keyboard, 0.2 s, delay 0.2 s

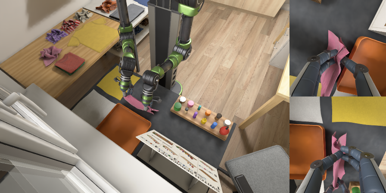R -168 882 557, 0 100 0, 44 0 90, 0, tips 0 5 141, 12 15 145, -12 15 146. L -37 910 471, 0 100 1, -38 1 -93, 0, tips 0 6 146, 12 -8 147, -12 -8 147. Base. Camera 1000, -6 85 52, 100 7 0

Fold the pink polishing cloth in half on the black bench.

R> r8 w1 L> d1 r15
